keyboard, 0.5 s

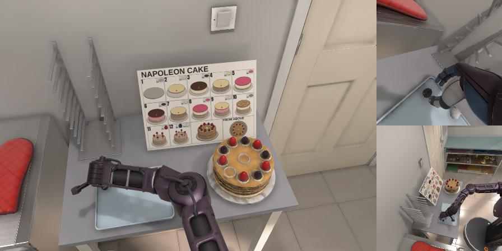R -291 861 503, 0 100 0, -41 0 91, 32, tips 12 17 104, 20 61 105, 5 61 105, -8 34 55, -18 33 50. Base. Camera 1721, -1 76 65, 100 1 0

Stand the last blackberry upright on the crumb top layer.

> f26 s1
